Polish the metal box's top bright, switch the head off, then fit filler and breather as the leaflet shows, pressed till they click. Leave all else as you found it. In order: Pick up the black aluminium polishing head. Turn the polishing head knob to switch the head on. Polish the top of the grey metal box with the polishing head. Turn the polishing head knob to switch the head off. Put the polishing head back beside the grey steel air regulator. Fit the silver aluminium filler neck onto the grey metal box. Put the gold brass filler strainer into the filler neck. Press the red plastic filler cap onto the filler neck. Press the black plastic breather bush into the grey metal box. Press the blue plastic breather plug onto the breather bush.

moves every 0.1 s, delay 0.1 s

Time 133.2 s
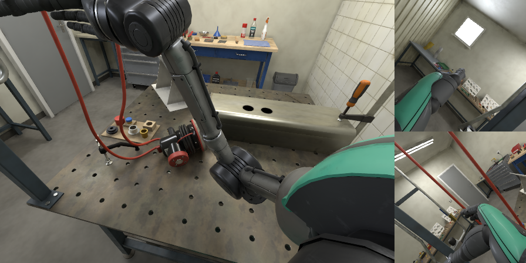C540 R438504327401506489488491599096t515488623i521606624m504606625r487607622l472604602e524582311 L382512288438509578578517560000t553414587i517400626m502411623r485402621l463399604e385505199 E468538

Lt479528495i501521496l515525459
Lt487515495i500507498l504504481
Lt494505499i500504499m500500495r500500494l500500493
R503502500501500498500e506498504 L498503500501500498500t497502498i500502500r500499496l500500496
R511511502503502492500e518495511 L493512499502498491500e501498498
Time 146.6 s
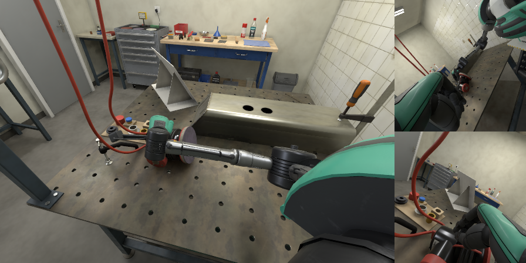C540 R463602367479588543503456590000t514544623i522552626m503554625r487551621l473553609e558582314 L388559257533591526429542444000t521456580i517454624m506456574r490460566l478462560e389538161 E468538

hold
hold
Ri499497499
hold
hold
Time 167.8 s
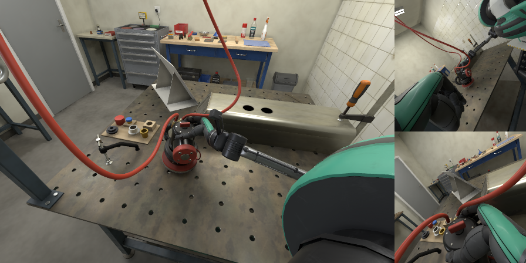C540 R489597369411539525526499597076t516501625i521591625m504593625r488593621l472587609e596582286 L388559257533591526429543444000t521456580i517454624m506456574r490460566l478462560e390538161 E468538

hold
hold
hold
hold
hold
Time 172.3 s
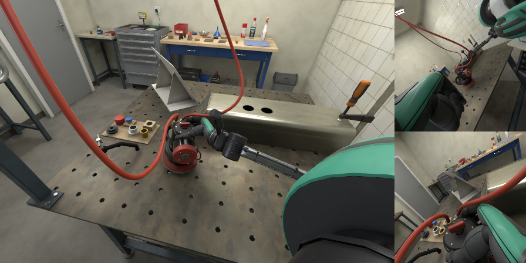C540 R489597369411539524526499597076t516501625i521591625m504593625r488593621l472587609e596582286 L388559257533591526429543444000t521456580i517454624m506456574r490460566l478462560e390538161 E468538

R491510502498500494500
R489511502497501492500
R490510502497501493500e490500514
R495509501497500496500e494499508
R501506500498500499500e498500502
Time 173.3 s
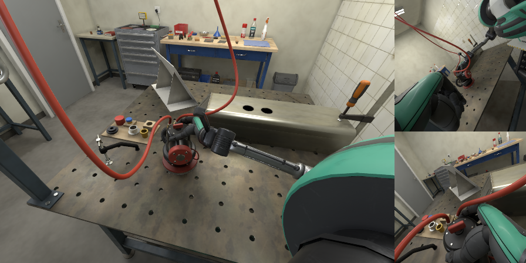C540 R483600370417550523526498597076t516501625i521591625m504593625r488593621l472587609e591582293 L388559257533591526429543444000t521456580i517454624m506456574r490460566l478462560e389538161 E468538

hold
hold
hold
hold
hold
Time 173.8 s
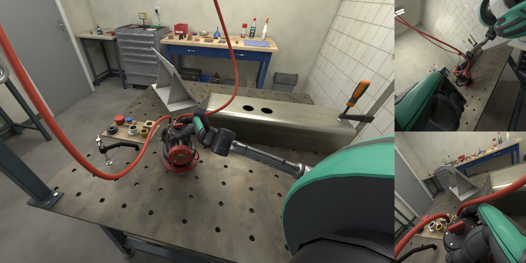C540 R483600370417550524526498597076t516501625i521591625m504593625r488593621l472587609e591582293 L388559257533591526429543444000t521456580i517454624m506456574r490460566l478462560e389538161 E468538

hold
hold
R501498500500500500500
hold
hold
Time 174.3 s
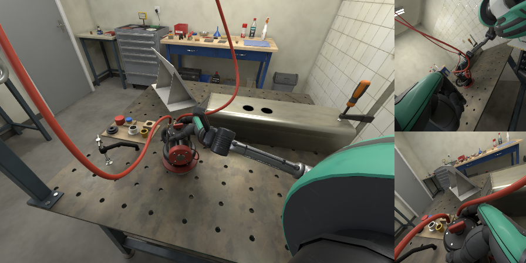C540 R483599370417551524526497597076t515501625i520591625m504593625r487593621l472587609e591581293 L388559257533591526429542444000t521456580i517454624m506456574r490460566l478462560e389538160 E468538

hold
hold
R501497499500500500500
hold
R501498499
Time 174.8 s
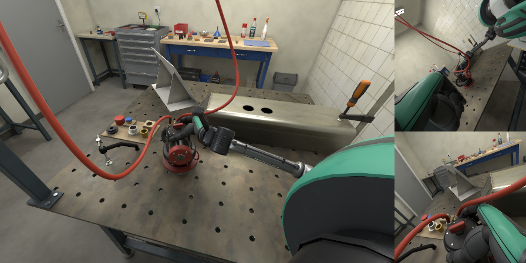C540 R483599370418552523526498597076t515501625i520591625m504593625r487593621l471587609e591581293 L388559257533591526429542444000t521456580i517454624m506456574r490460566l478462560e389538160 E468538

hold
R501499499t504551491i500472498m501484499r501493501l501499500
Rt502531500i500486502m500493501r501500501l501504499
Rt500502502i501505502m500507502r501505501l499512496
Rt500487498i501513499m500512500r501509500l500512496
R500500500t501486497i501513497m500512499r500509500l501510496
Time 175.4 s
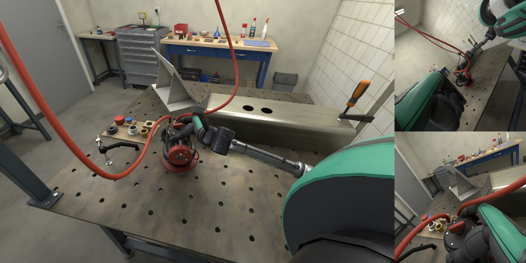C540 R483599370418551523526498597082t514499625i520594627m504597626r488597622l471595607e591581294 L388559257533591526429542444000t521456580i517454624m506456574r490460566l478462560e389538161 E468538

Rt501487496i502516495r500508499l501507496
Rt500495499i503516495m500502500
Rt499500500i504515494r500502500
Ri505516494
Ri505516494
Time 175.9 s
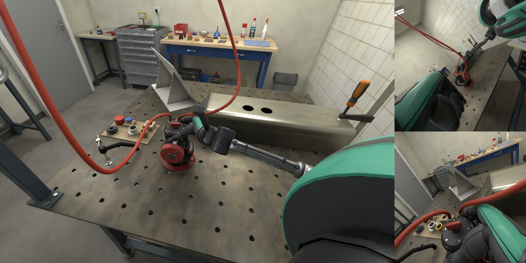C540 R483599370417551523526498597096t517490623i518601626m504607625r488607622l473601604e591581294 L388559257533591526429542444000t521456580i517454624m506456574r490460566l478462560e389538161 E468538

Rt497497499i506516494
Rt497495499i506516494
Rt496494498i507516493
Rt495493497i507516493
Ri507516493
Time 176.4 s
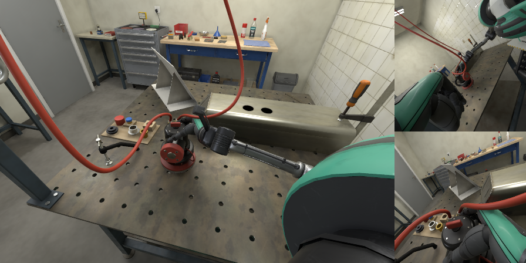C540 R483599369417551523526499597096t517492624i520603624m504607625r488607622l473601604e591581294 L388559257533591526429542444000t521456580i517454624m506456574r490460566l478462560e389538160 E468538

Rt495492496i507516493
Rt494491496i507516493
Rt494490496i507514495
Rt494489496i507512496
Ri507510497
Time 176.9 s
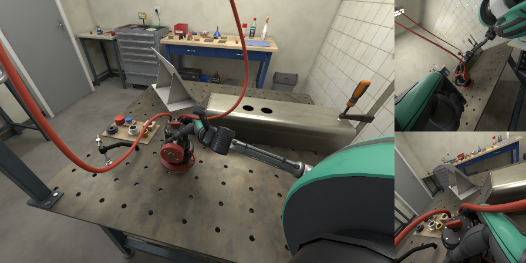C540 R483599369417551522526500597096t517491624i520603624m504607625r488607622l473601604e591581294 L388559257533591526429542444000t521456580i517454624m506456574r490460566l478462560e389538160 E468538

Rt493489495i507509497
Rt493488495i506507498
Rt492489495i506506499
Rt492489495i505505499
Ri505505499
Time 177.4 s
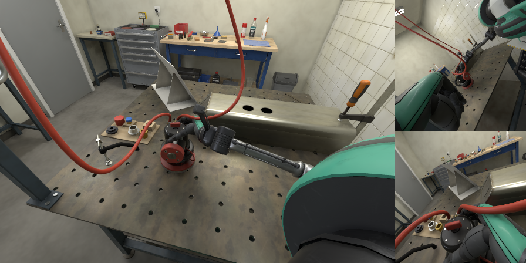C540 R483599370417551523526500597096t516488623i521600625m504607625r488607622l473602604e591581294 L388559257533591526429542444000t521456580i517454624m506456574r490460566l478462560e389538160 E468538

Ri505504499
R503499498502500500500i504504499
R510499496501500501500
R518496493500501501500t493492496i503504500
R524490490500503499500i502503500
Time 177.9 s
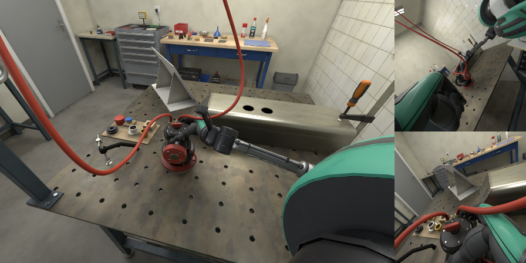C540 R486599369417550523527500596096t514486622i524599625m504607625r488607622l473602604e593580293 L388559257533591526429542444000t521456580i517454624m506456574r490460566l478462560e390538160 E468538

R522489489499506496500i498502500
R513494490497510493500t502502501i497503499e503495501
R503501493495513491500t505507504i497504499
R496503496495514490500t506508504
R493503497494514490500
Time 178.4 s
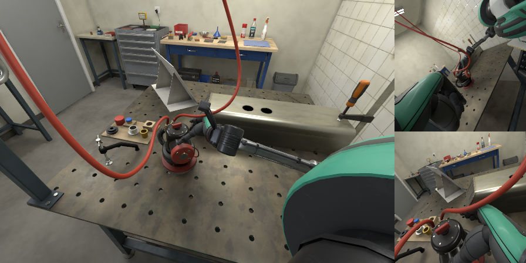C540 R493596366427559533542501591096t512485622i522604625m504607625r488607622l473602603e596577292 L388559257533591526429542444000t521456580i517454624m506456574r490460566l478462560e389538161 E468538

R492501497494514490500
R491501498494513490500
R491502500494513490500
R492502500494512492500
hold
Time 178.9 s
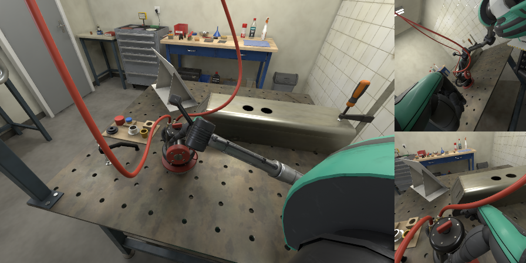C540 R490597365448574541563501578096t515488623i521606624m504607625r488607622l472602603e578588299 L388559257533591526429542444000t521456580i517454624m506456574r490460566l478462560e389538161 E468538

hold
hold
hold
hold
R499500500
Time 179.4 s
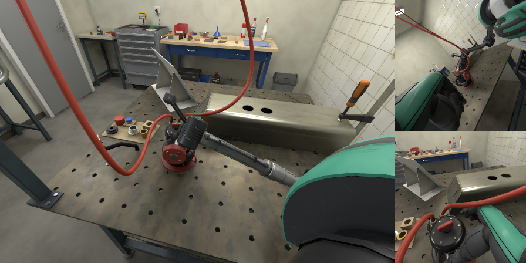C540 R489598365451576542566501575096t515488623i521606624m504607625r488607622l472602603e573589300 L388559257533591526429542444000t521456580i517454624m506456574r490460566l478462560e389538161 E468538

hold
R499501500
hold
R500500500
hold
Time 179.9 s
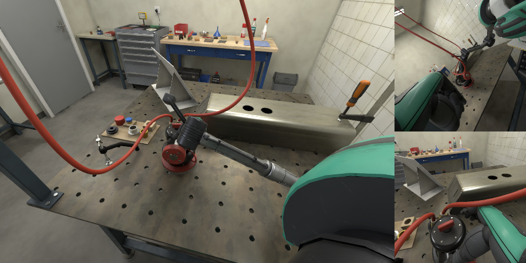C540 R489598365451576542566501575096t515488623i521606624m504607625r488607622l472602603e573589300 L388559257533591526429542444000t521456580i517454624m506456574r490460566l478462560e389538161 E468538

hold
hold
hold
hold
hold
